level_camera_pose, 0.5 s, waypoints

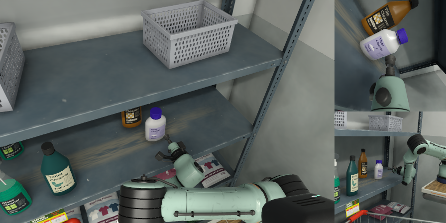R 34 791 693, -45 1 89, 17 -98 10, 40. Camera 1810, 3 69 73, 100 -5 0
R509698423455501589517402510040

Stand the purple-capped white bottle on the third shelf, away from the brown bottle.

R503701435455508589514402516000
